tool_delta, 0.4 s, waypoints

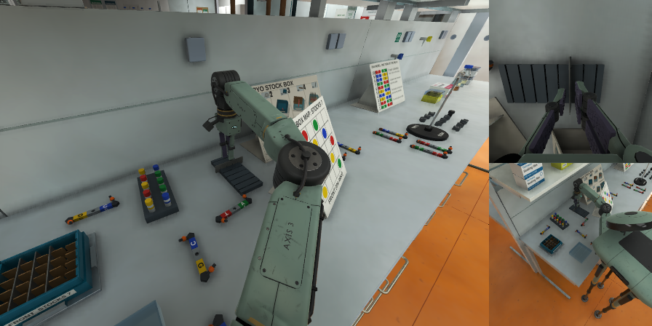R -57 382 607, 0 100 -1, -56 0 83, 16. Base. Camera 453, 0 57 82, 100 0 0

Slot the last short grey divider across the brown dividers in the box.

R502497522500500500501 B500500500
